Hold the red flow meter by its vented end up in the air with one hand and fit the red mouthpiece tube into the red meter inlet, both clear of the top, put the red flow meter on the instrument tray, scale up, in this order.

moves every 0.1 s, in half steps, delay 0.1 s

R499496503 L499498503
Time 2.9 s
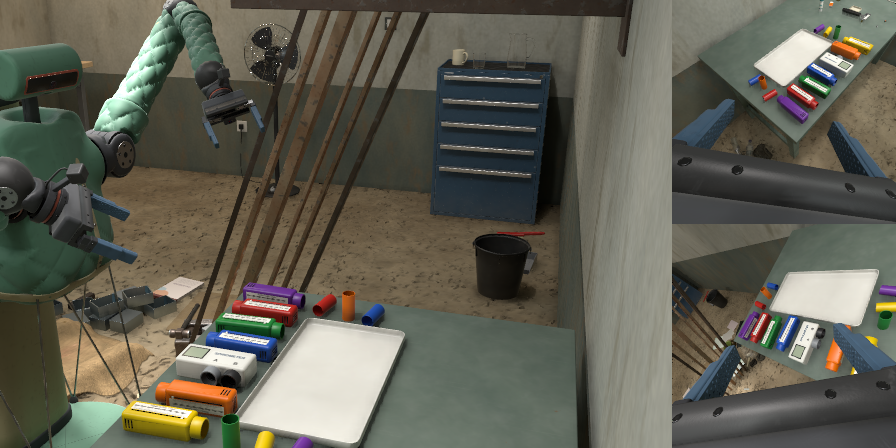C520 R414610533571555544533530410110e285666500 L441602683541557429409527468110e375538837

R499494503 L497494504
R497486504e504492500 L497488504e508486494
R497476504e503480501 L499478503e507472492
R497466504e503470501 L499466503e506460490
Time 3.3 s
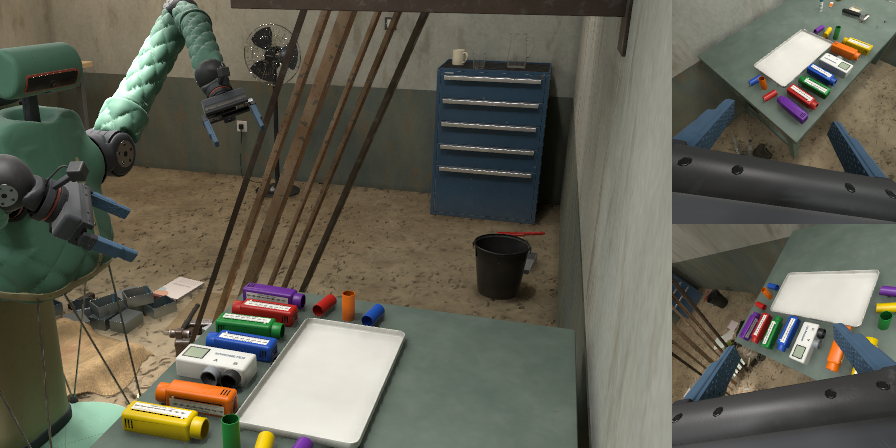C520 R414607533571555544532530410110e285664500 L441600683541557429409527469110e375536837

R499458503e506462499 L497458504e508460494
R499448503e508456498 L497450504e510460497
R497448504e508456498 L500450504e509460496
R497452504e506460499 L500454504e508456494
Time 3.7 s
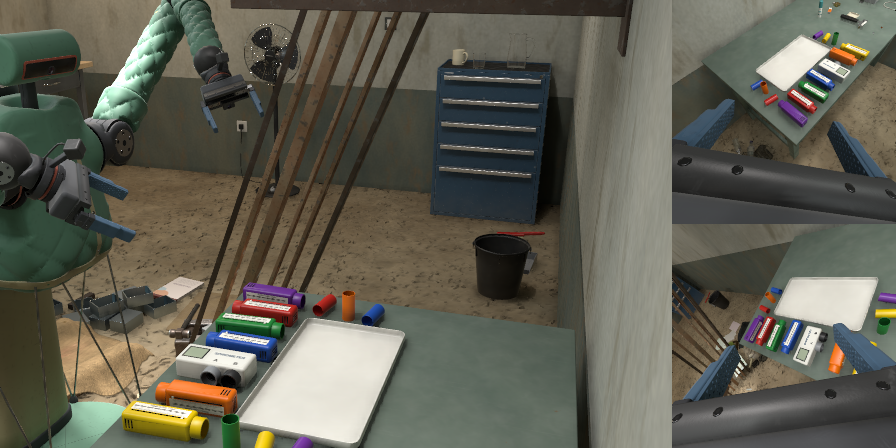C520 R414597533571555544532530410110e286654499 L441589683541557429409527469110e375528837

R499456503e506462499 L499456503e508456494
R498458501e504462500 L499458503e507456492
R498458501e504462500 L499458503e508458494
R499458503e507464501 L497460504e508458494
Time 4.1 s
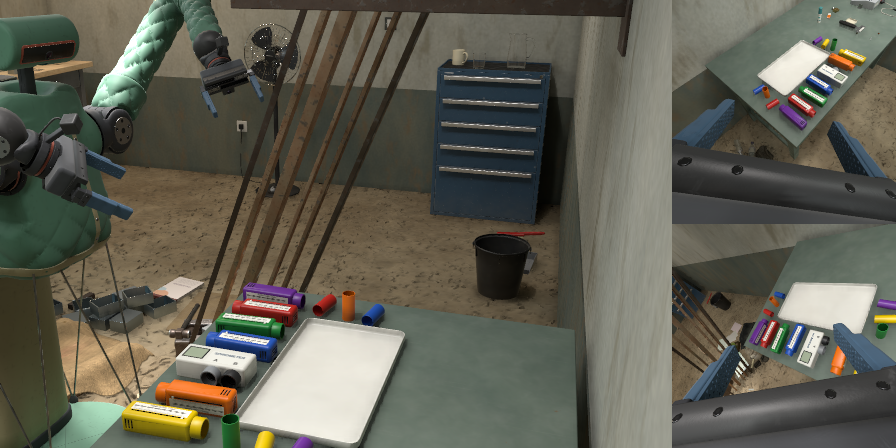C520 R414588533571555544533530410110e286645499 L441580683541557429409527469110e375519837

R498460505e505464502 L498462505e507456492
R498458505e504462500 L500458504e507454492
R497458504e504462500 L499458503e509454491
R498456501e506462499 L497458504e510456493
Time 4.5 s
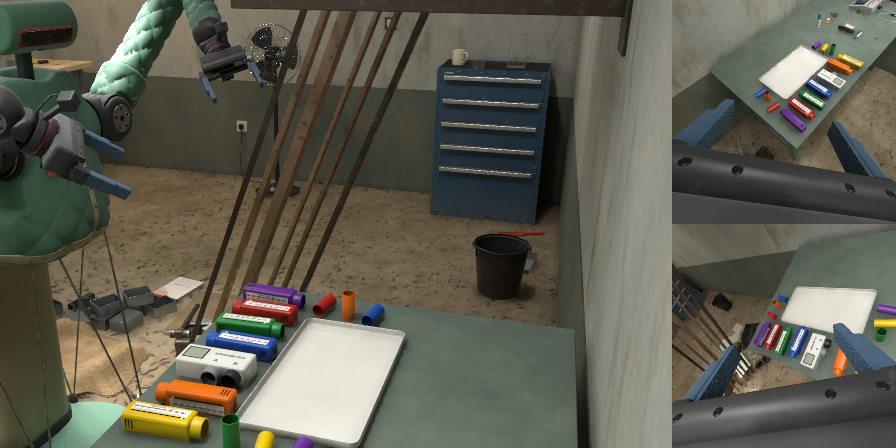C520 R414580533571555544532530410110e286637499 L441572683541557429409527469110e375510837

R499458503e505462502 L497458504e507454492
R497458504e504462500 L497458504e507454492
R497456504e506462499 L499458503e509454491
R497456504e507462501 L499458503e510456493
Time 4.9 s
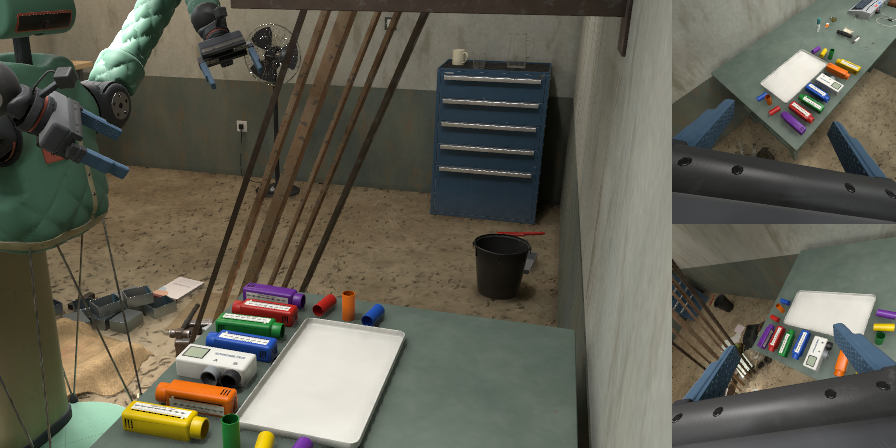C520 R414571533571555544532530410110e286628499 L441563683541557429409527469110e375501837

R499456503e506460499 L497456504e508456494
R499456503e506460499 L498458505e508456494
R497456504e507460501 L498458505e507454492
R497456504e505462502 L499458503e509452491
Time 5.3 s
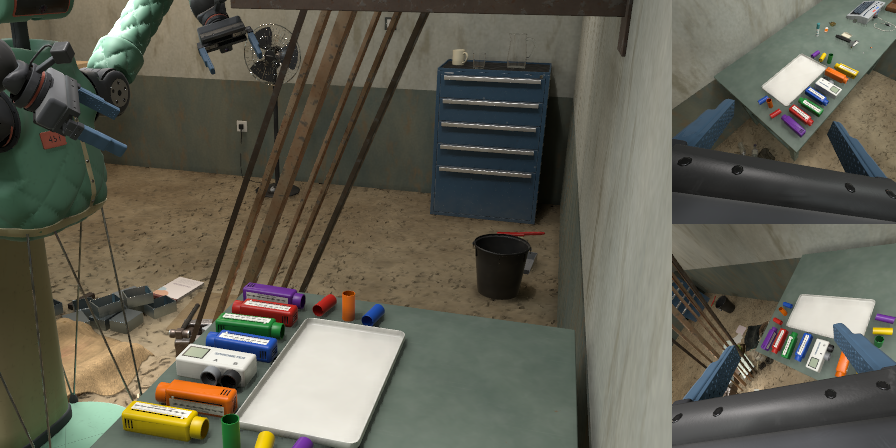C520 R414562533571555544532530410110e286619499 L441554683541557429409527469110e375493838

R497460504e505464502 L499460503e508452489
R497466504e504468503 L497466504e508452489
R497474504e502474504 L497466504e508456489
R496484502 L496472502
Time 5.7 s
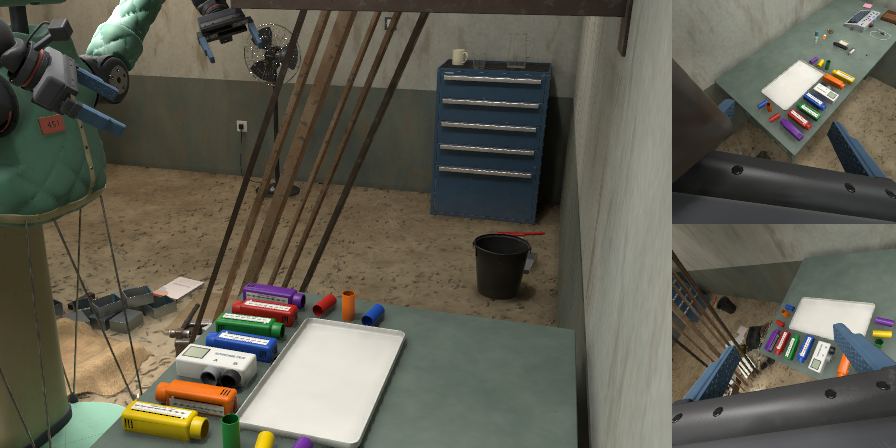C520 R415555533571555544532530410110e285612500 L441549684541554427409524467110e374483837

hold
hold
hold
hold
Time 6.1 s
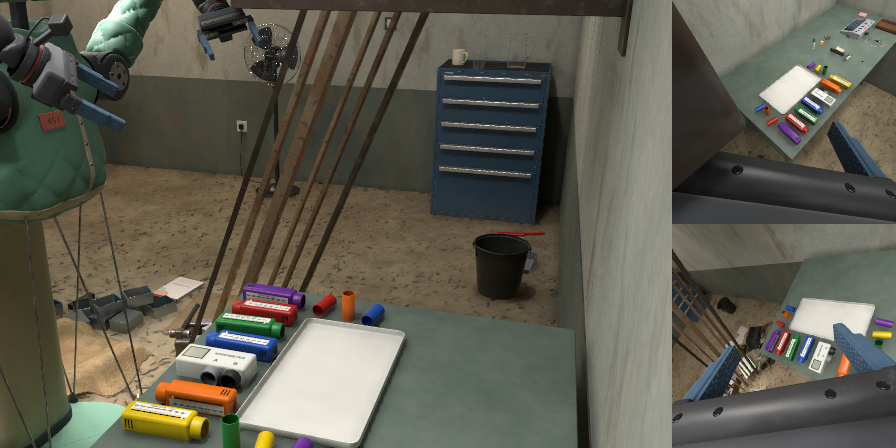C520 R415555533571555544532530410110e285612500 L441549683540553425408523467110e374483838

L492492524517506498500e528538524
L487502547519514502500e544598565
L483516573519522506500e540632580
L484530589516526510500e521634577
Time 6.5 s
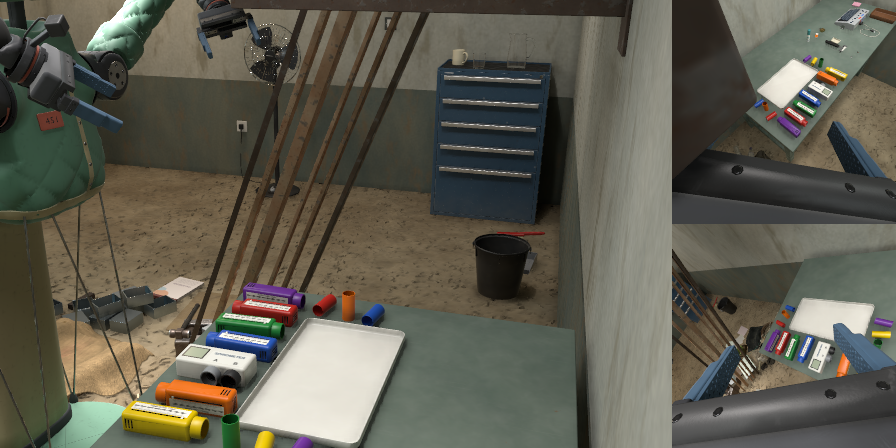C520 R414555532571555544533530410110e285611500 L439549691532559426405523477110e379504852

L481530588513528512500e515636566
L479526578510526511500
L480524568509524509500
L481522561509520509500
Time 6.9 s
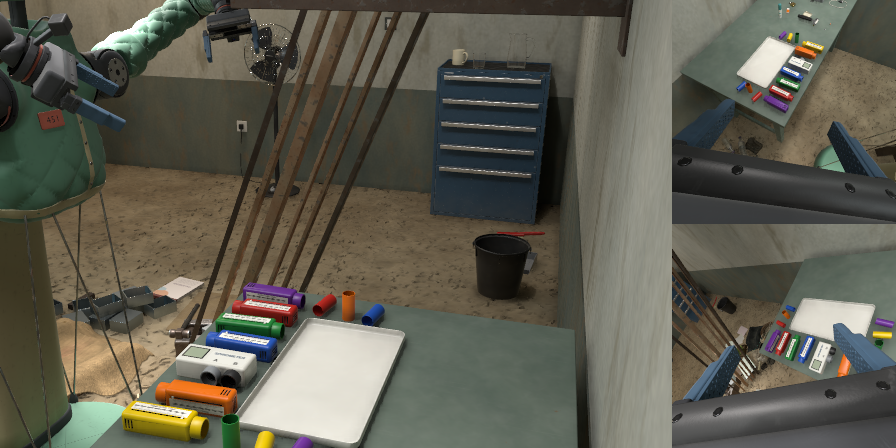C520 R414555533571555544533530410110e285612500 L435556709512565425401517498110e382539866

L483518555508518507500
L485514550505516506500
L487514542504512504500
L493510530504508504500
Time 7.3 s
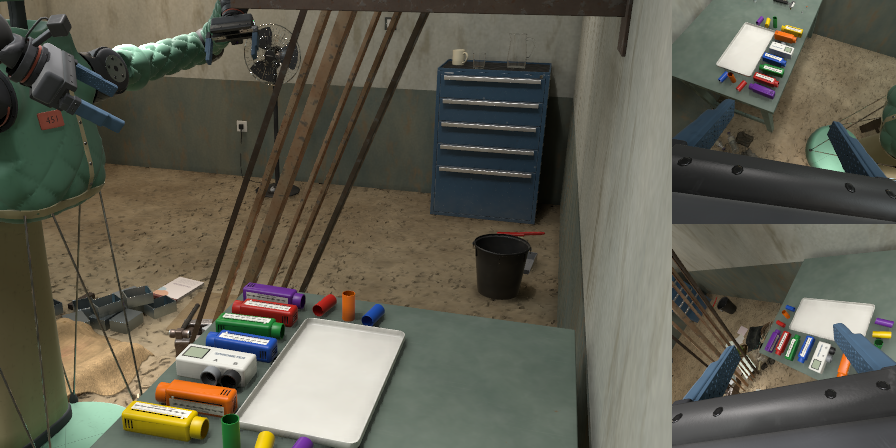C520 R414555533571555544532530410110e285612500 L432559719499568427401512512110e392575866

L496504515
R493496499 L494500505
hold
R496498500
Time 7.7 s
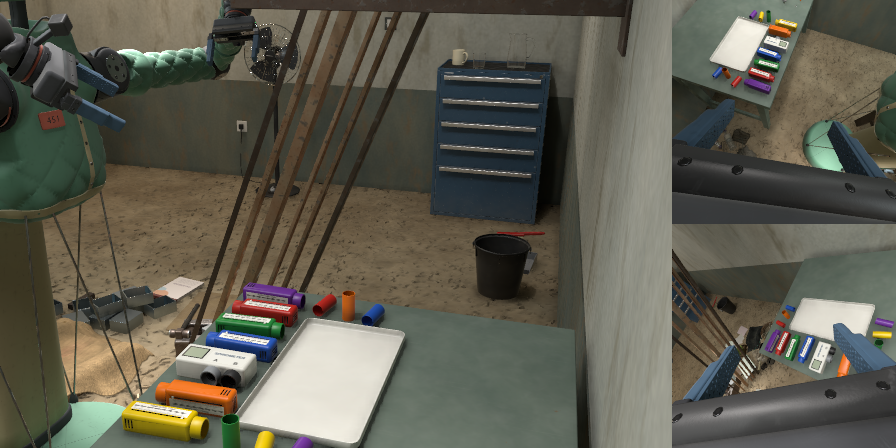C520 R414555533571555544532530410110e285611500 L432560720498569428401511513110e393578866

hold
hold
L497498508
L494496510
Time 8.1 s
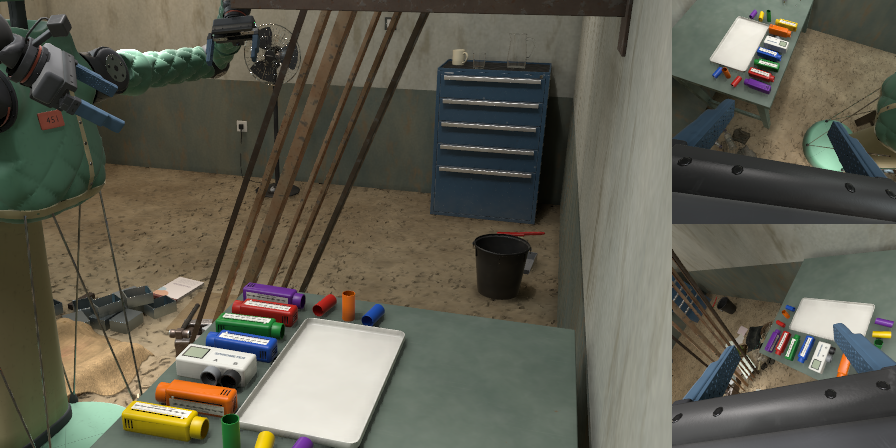C520 R414555533571555544533530410110e285612500 L432560721498569428401511512110e393579865

R496496502
hold
hold
R509514513496496502460 L500510500496500502460
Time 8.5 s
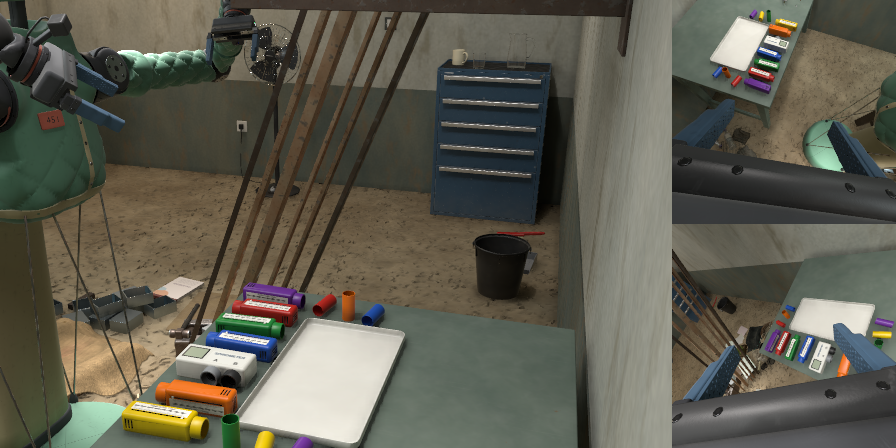C520 R414555533571555544533530410110e285611500 L432560721499569428401511512110e394581865

R521532528495492503460 L502522499491500504460
R534548541491490504460 L505534497488502508460
R543558550489488505460 L509538496487502509479
R546566555488486508466 L508546494483498511500
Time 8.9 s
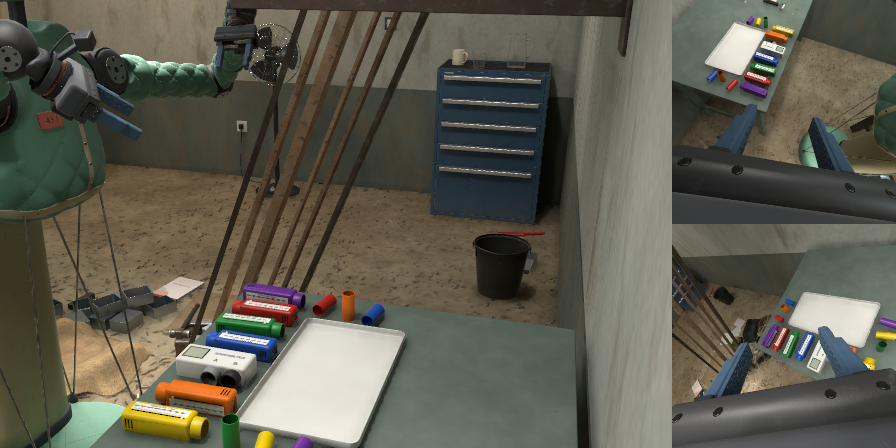C520 R422565541566560546538526411060e291614500 L433567720494563422401506513059e396599861

R545568558488486508500e568530511 L506554490482498513500
R545568558486486507500e572534513 L506560486480498514500
R544568556487486506500 L507558483480496514500
R544570556488486508500 L506560481482494513500
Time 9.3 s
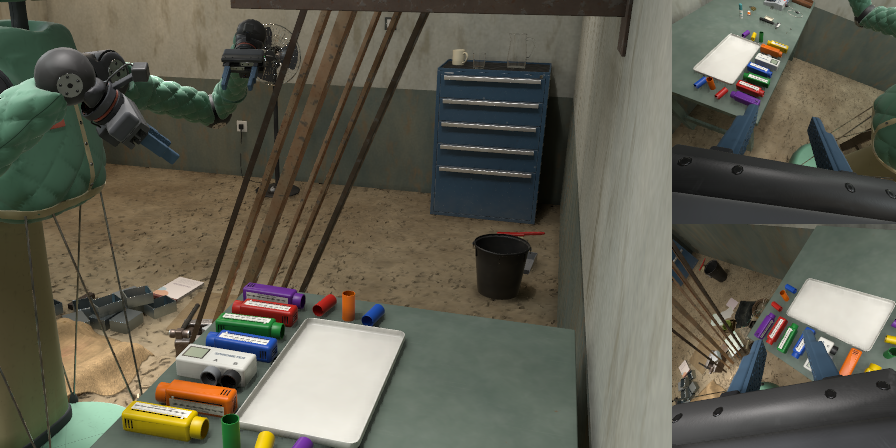C520 R432581553557568546546520414044e304620503 L436580716490550414401497510059e392624855

R547570557487486509500 L505562479484494513500
R548570556486486507500 L504560478484492513500
R547570557487486506500 L503558474484492513500
R545570558488486508500 L504558471485492514500
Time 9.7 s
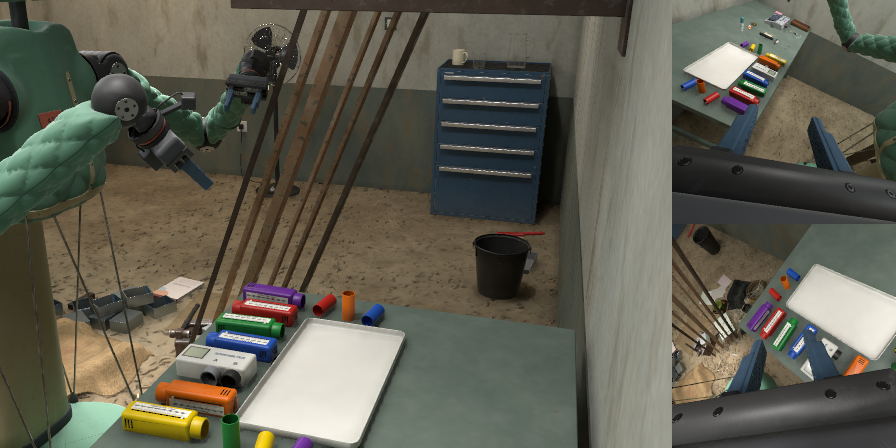C520 R444598566547576545555515418044e319625507 L437594711490538408401488506059e384642849

R544566556487486509500 L503556470487490513500
R546568555486486507500 L502556468488490513500
R546570555486486507500 L501556466489490514500
R544570556486486507500e572528540 L502554463489488514500
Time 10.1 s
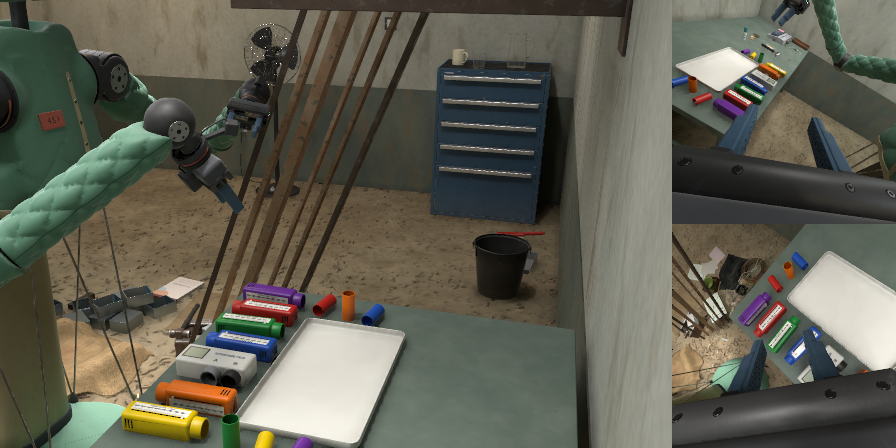C520 R454613578537583542563511423044e333630513 L438607704493528404403478501059e376654844

R547570557486488507500 L500552460489488514500
R544568556486488507500 L502550459492490515500
R544568556484486508500 L503550456494490514500
R544568556484486508500 L501544457494490514500
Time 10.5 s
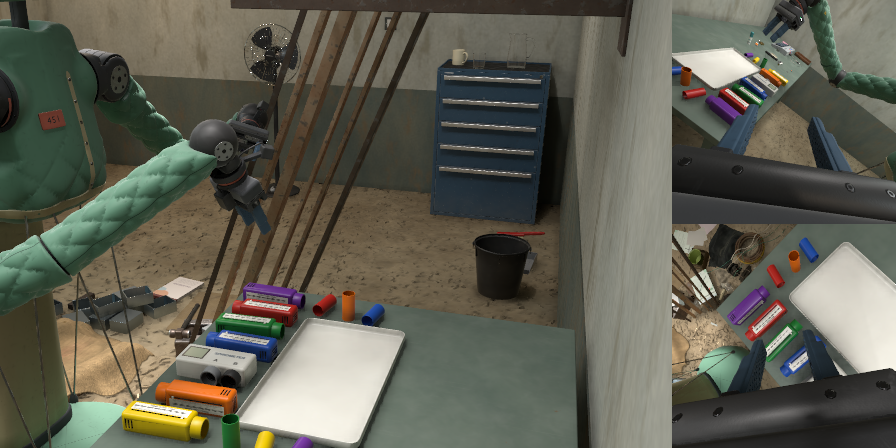C520 R465629591527590535570506429044e348634522 L440619695498521402406466495059e371663838

R543568555486488507500 L501540462496490513500
R543566555484488508500 L502534463497490513500
R544566556483486506500 L503530465497492513500
R542568557483486506500 L503524470498494510500
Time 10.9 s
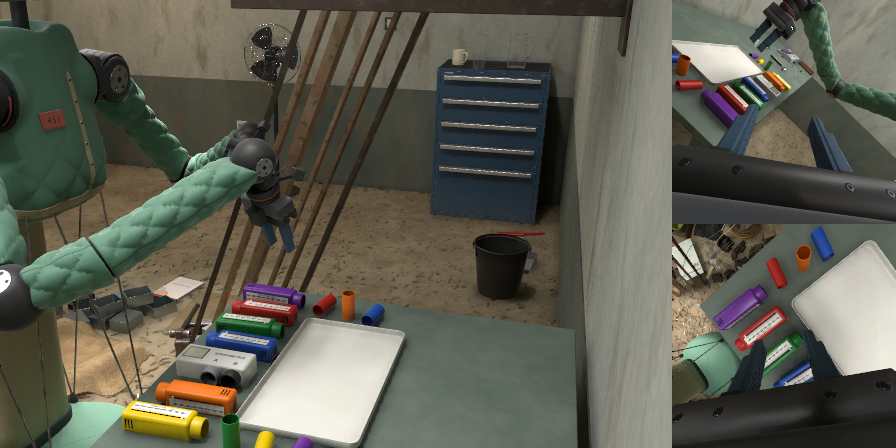C520 R475645604518595526577503436044e362636531 L441627686503517402410457490059e369668832

R542568557484486508500e568512560 L501520475500496509500
R541566555482488509500e570510563 L499514480501496506500
R540566558482488509500 L499508485500496504500
R538562555482488509500 L498502492
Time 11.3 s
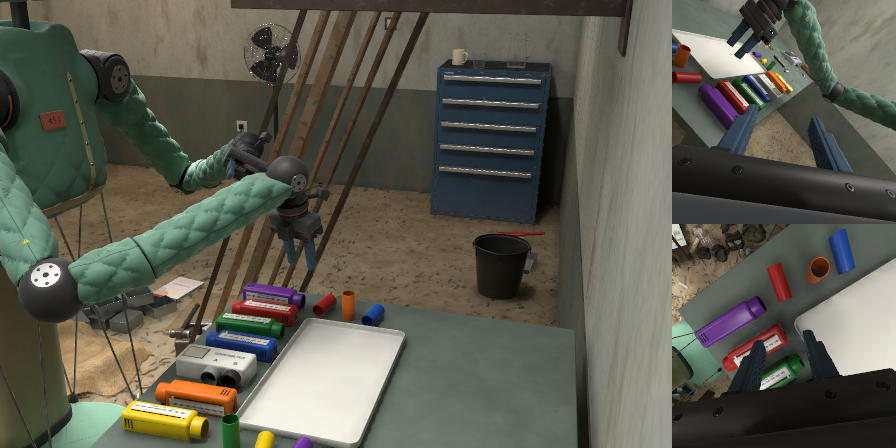C520 R485661616509598515583501444044e376638544 L441631682505517402413452487059e370671829

R537560551482488509500 L496498497
R530550543484490508500
R524540535487492506500
R518530527489494505500
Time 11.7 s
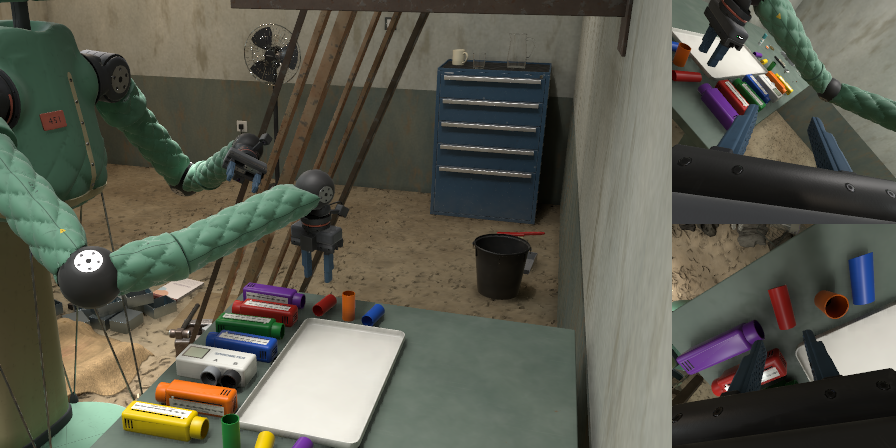C520 R493673626501600504587501450044e387637555 L441631682505517402413452487059e370671829

R512520519492496502500
R504506507
R499500503500498500500
hold
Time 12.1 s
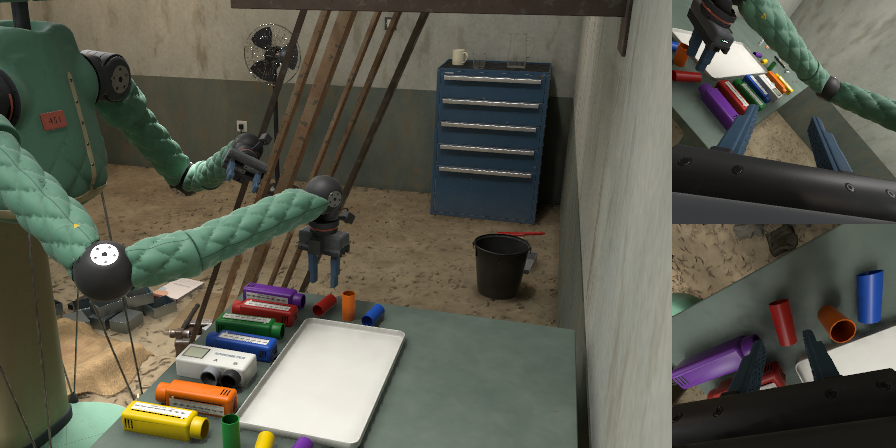C520 R494676629500600500588500452044e390636559 L441631682505517402413452487059e370671829

hold
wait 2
L498498496
R495494498 L496496493
L496496493
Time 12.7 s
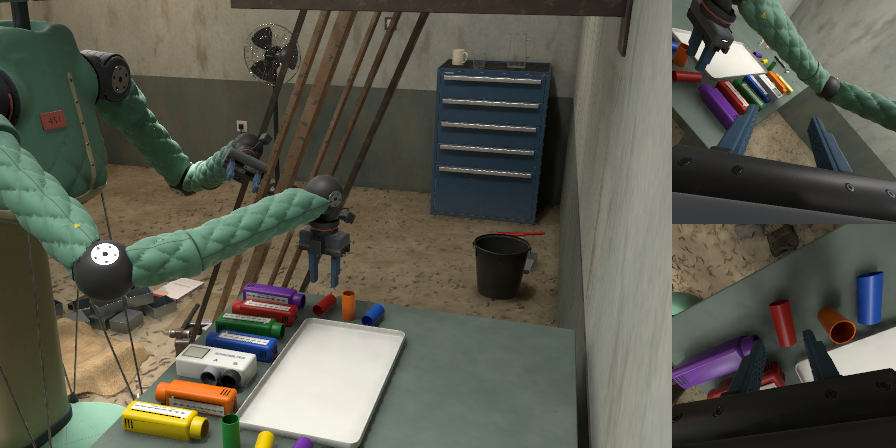C520 R494676629500600500588500453044e390636558 L441631681505517402413452487059e370672829

hold
hold
R498520501
R500544500500502500500
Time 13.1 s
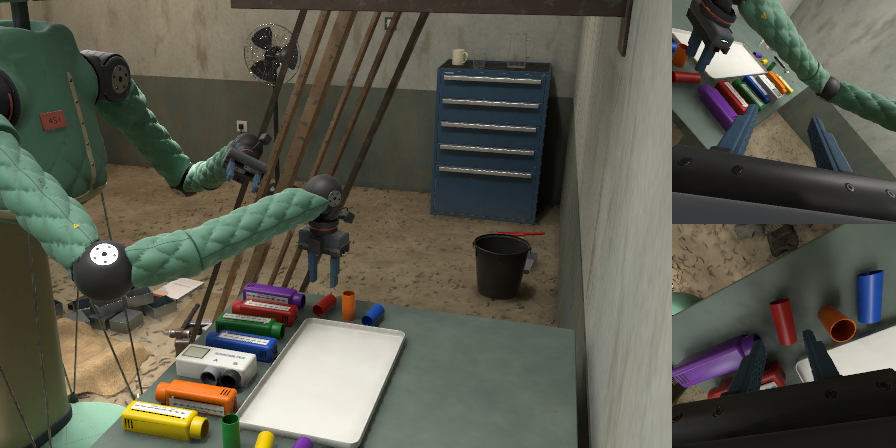C520 R494676629500600500588500453044e390637559 L441631681505517402413452487059e371672828

R500558500e496528522
R499558498
R497548499
R497530499
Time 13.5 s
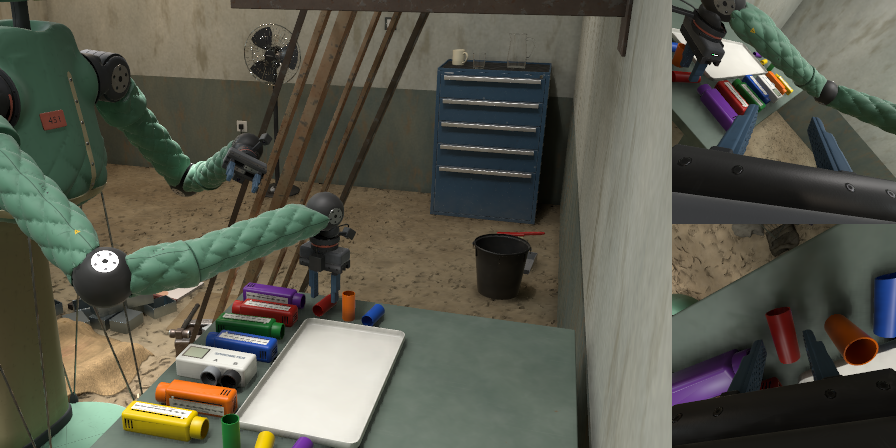C520 R495689629499600500588501452044e388642561 L441631681505517402413452487059e370672828

R497516499
hold
hold
R497496499500500500460
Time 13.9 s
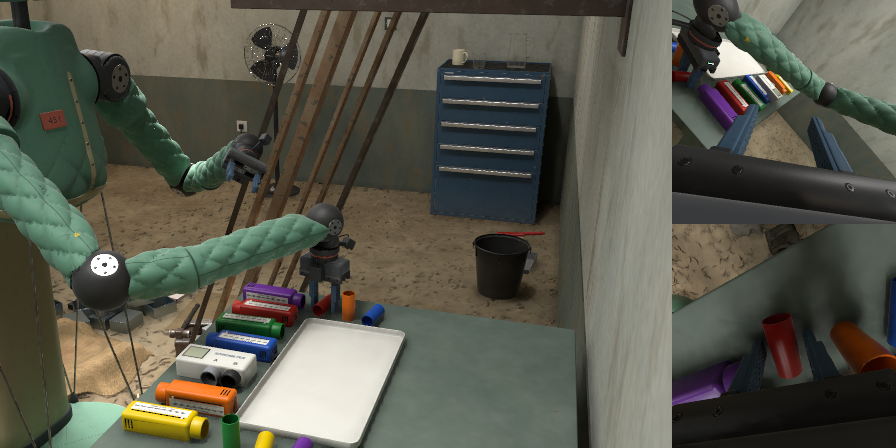C520 R495693629500600500588500452044e388643561 L441631681505517402413452487059e370671828

R497498499500500500460
R497498499500500500460
R497498499500500500471
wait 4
R497474499 L500508478498496505500
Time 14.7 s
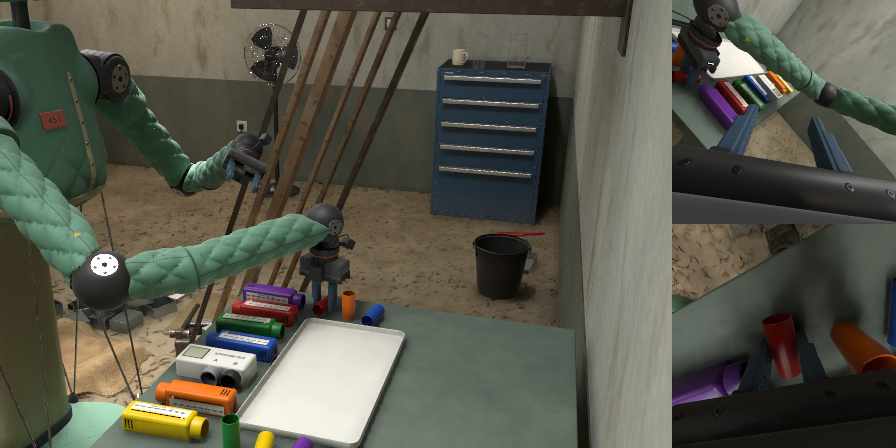C520 R495693629500600500588500452029e388643561 L441631681505517402413452487059e370672828

R497448499 L503520456496492511500
R496422496 L505528435495490516500
R488408490504504498500e507478487 L509534419496490522500
R467418474512510496500 L513538411500492527500
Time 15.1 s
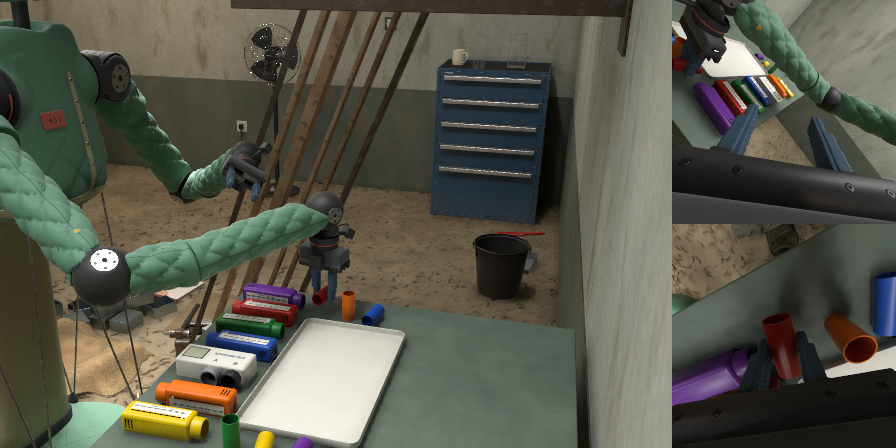C520 R494680629500600500587500451029e389638558 L443637670509515402420443484059e372681816

R442440455518516496500 L515538410504494530500
R428460442524520495500 L516538407509498531500
R421474437526522494500 L518538406513500531500
R421486437527522496500e396538440 L521534416517502530500
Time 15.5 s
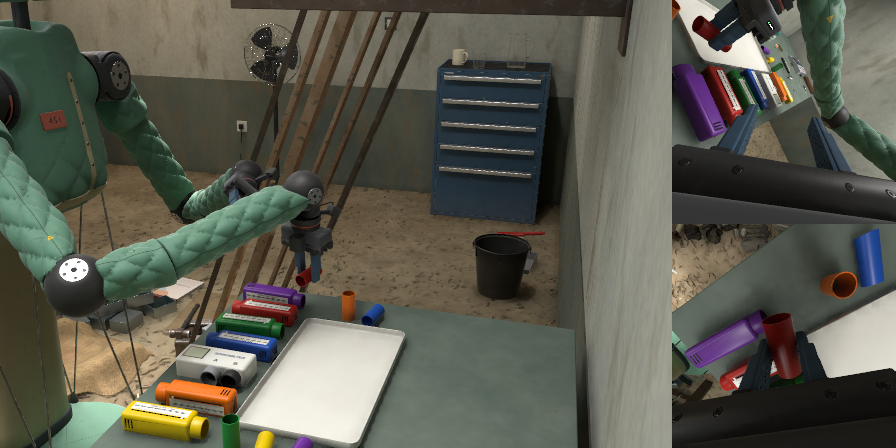C520 R482669618506599514580504441029e371642542 L447646649508521403436426479059e381689795

R421492437527524496500 L521530425520504530500
R420494435526524494500 L520528432525504528500
R423494436526522494500 L519528439527506522500
R421496437528522493500 L520526445529506521500
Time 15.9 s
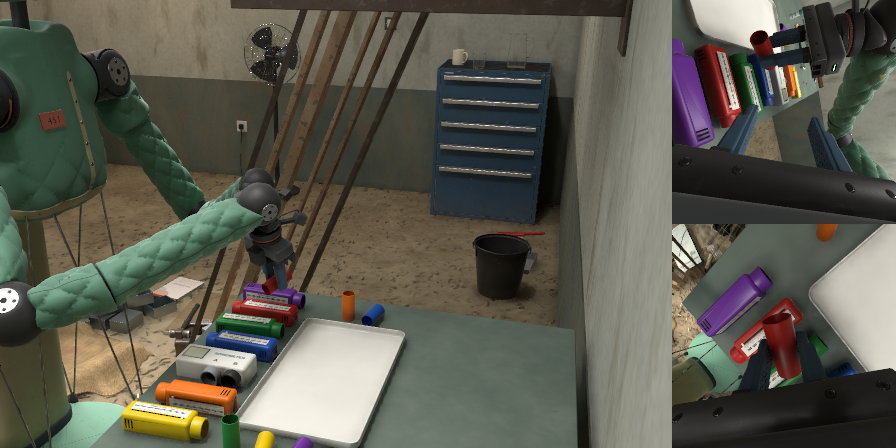C520 R465667604514594531569513429029e345648529 L452653633499537407452419468059e395688778

R421496437528524493500 L519524453532504520500
R426494437526522494500 L520522459532504515500
R430494441524520495500e386504472 L521522465533504513500
R439496450520518495500 L521520471535502512500
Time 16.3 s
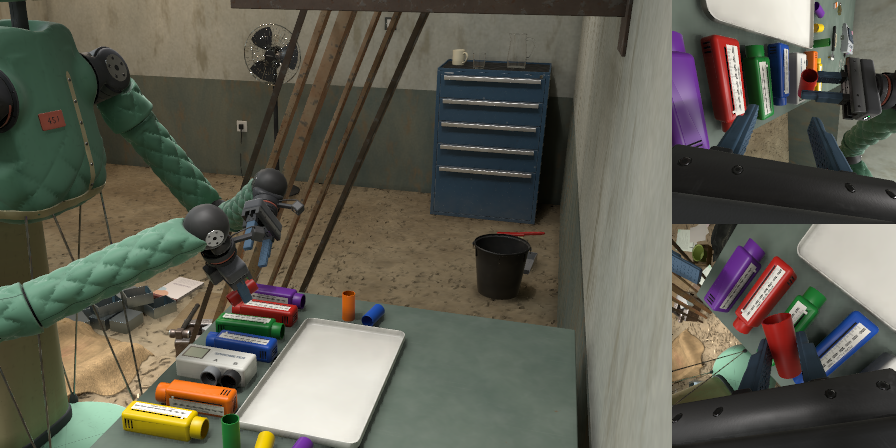C520 R448666590526585546557525422029e316649520 L456659622489557419462422451059e411682765

R452496462516516496500 L522518478536500509500
R463496471513512498500 L522518482535500507500
R475496481510508497500 L524518486536500504500
R487496491 L524518490537500502500e552462443
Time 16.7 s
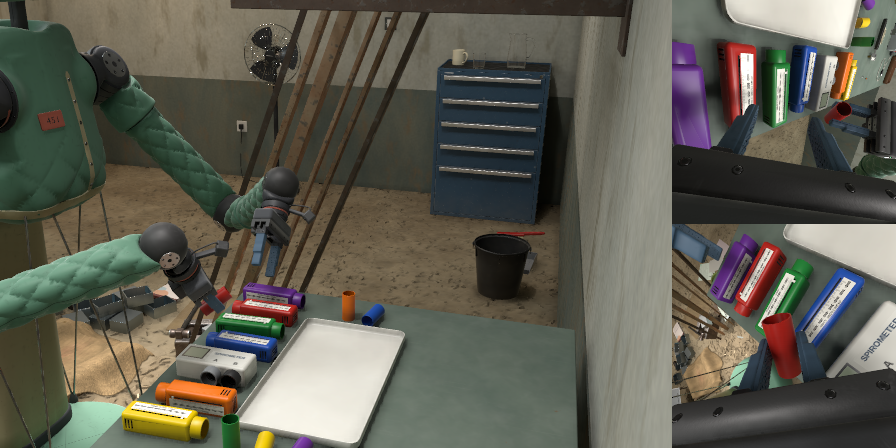C520 R438666581533578553549533420029e300647516 L461664616484576437466436431059e425674755

L522516491536498500500
L522516491537498497500
L522516496536498496500
L521514498535496494500
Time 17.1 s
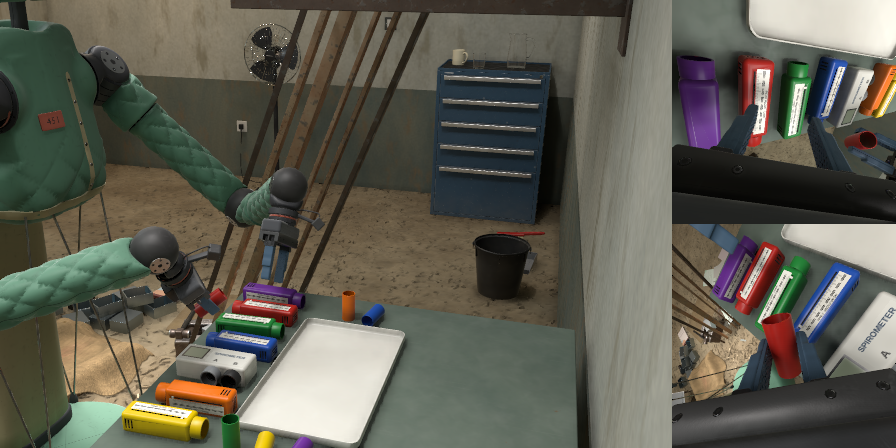C520 R438666580534577553549534420029e300647516 L467669614485590460467457416059e434665744

R497496504 L521514498536494491500
L520514499535494489500e544448458
L516512501530496489500e550436470
L514510502524496490500e547436479
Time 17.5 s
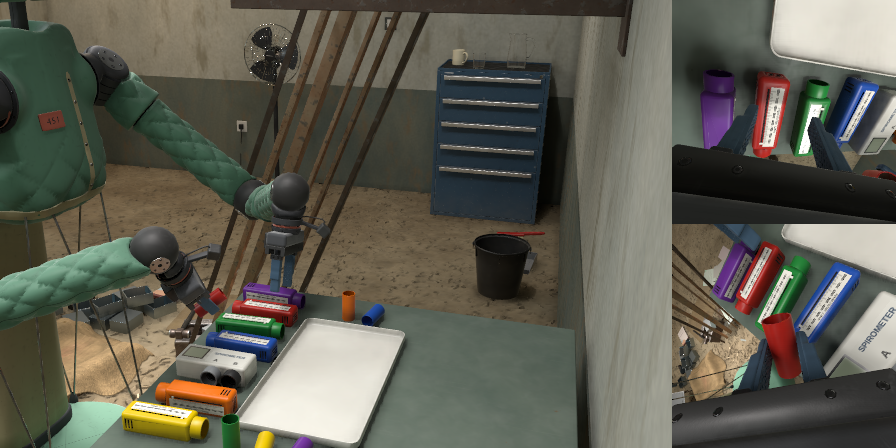C520 R437666580534577553549534420029e300647516 L471673613492598484468483407059e443654737

L513508503521496489500e541438479
L508506503516498492500e530452480
L505500502511498495500e521466483
hold
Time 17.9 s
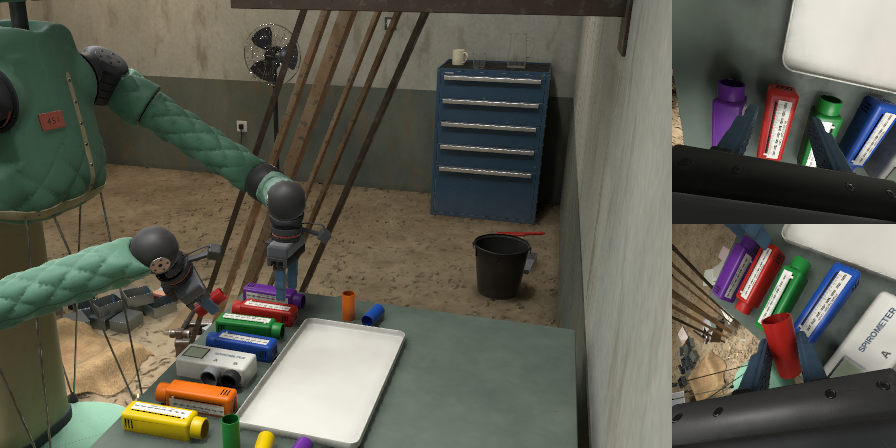C520 R437666580534577553549534420029e300647516 L474675613499600499470499405059e451644735

hold
L499498503
hold
hold
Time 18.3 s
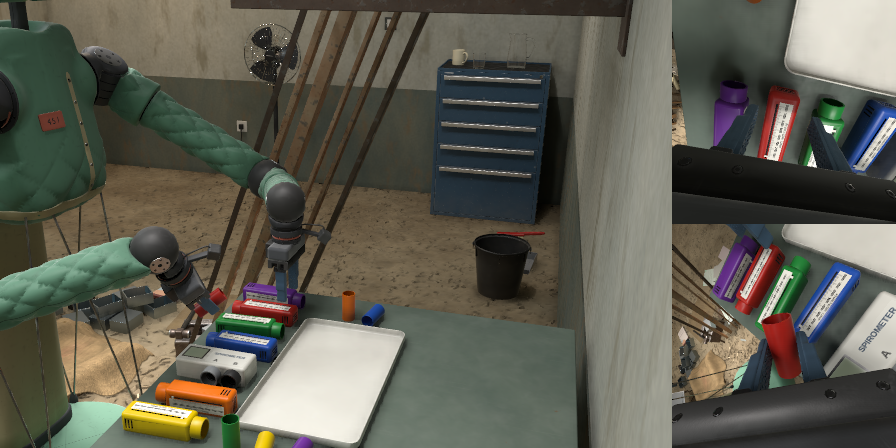C520 R437666580534577553549534420029e299647516 L474675613500600500470500404059e451643735

hold
R500498504
L498496505
hold
hold
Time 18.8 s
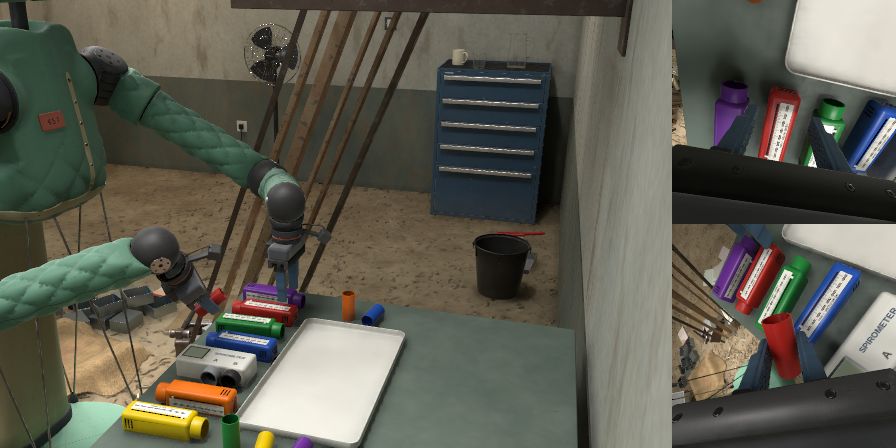C520 R438666581534577553549534420029e300647516 L474675613500600500470500404059e451643735

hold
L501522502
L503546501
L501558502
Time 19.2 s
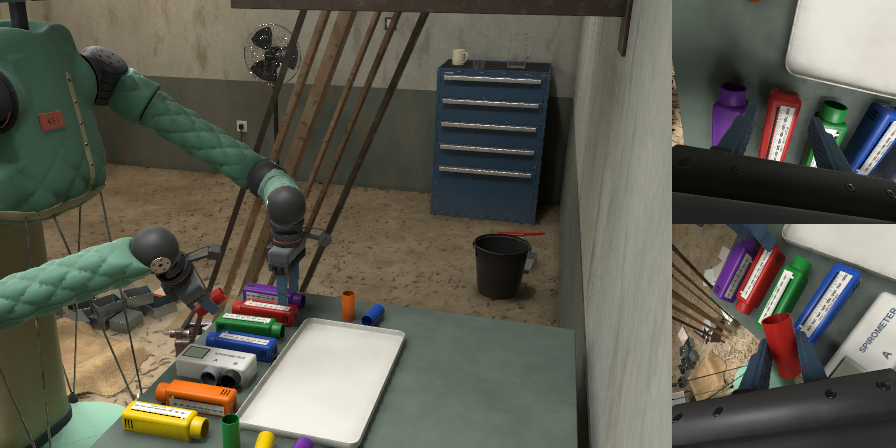C520 R437666580534577553549534420029e300647516 L475681613500600500470500404059e450645735

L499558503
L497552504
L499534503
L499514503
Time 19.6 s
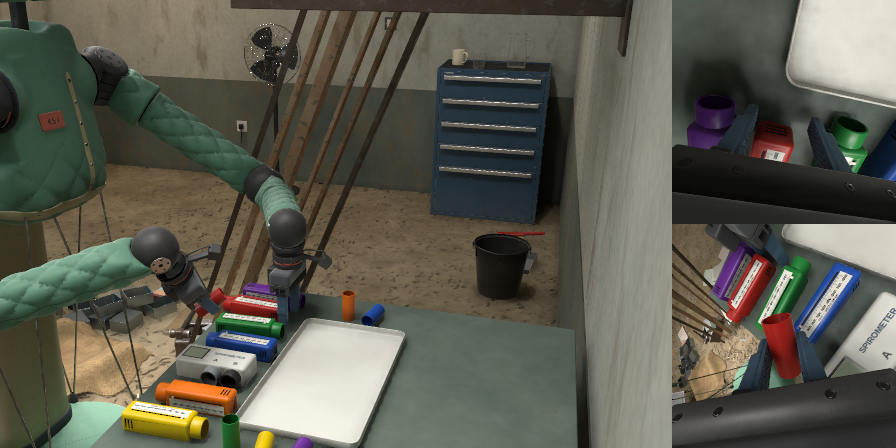C520 R438666581534577553549534420029e300647516 L475692613500600500470500404059e447649736

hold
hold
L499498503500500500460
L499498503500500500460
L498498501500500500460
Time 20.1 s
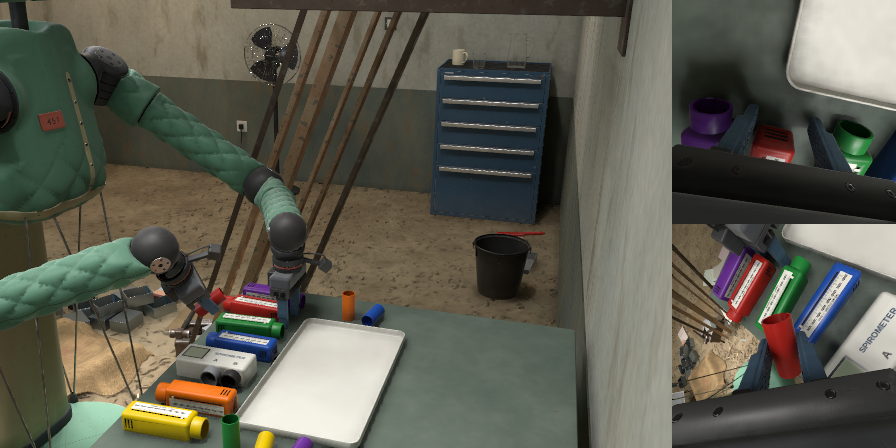C520 R438666580534577553549534420029e300647516 L475693613500600500470500404040e447649736

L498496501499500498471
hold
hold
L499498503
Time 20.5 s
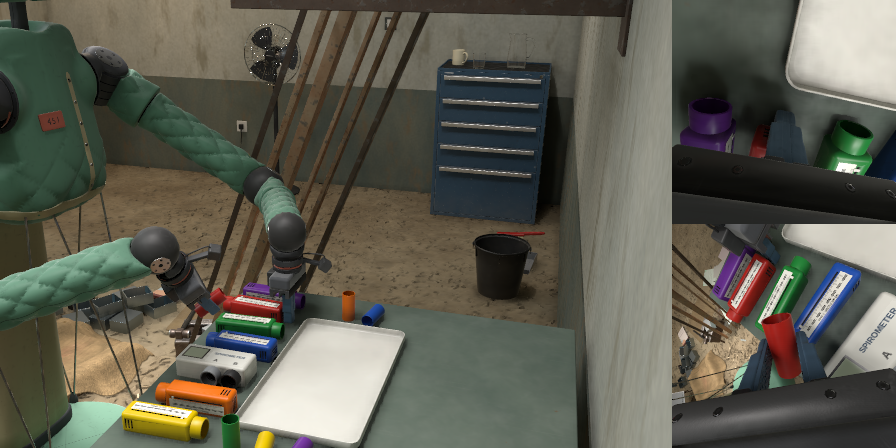C520 R438666581534577553549534420029e300647516 L475693613501600500470500404000e447649736

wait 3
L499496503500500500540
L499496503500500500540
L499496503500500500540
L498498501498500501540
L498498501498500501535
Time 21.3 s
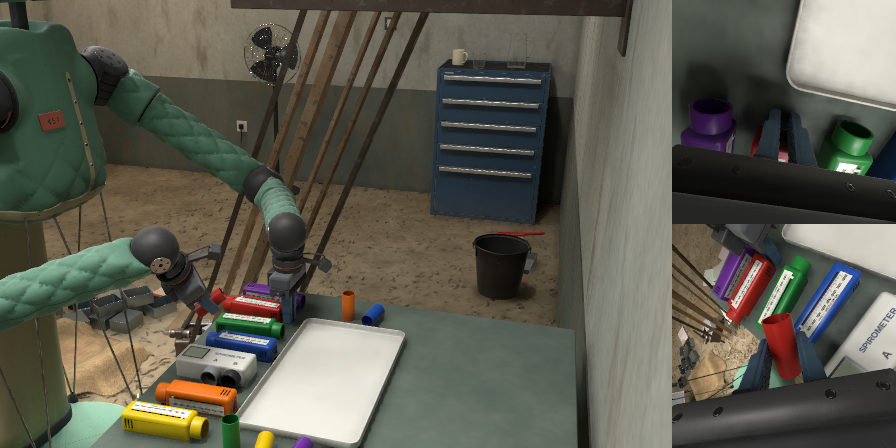C520 R438666581534577553549534420029e300647516 L475693613500600500470500404032e447649736

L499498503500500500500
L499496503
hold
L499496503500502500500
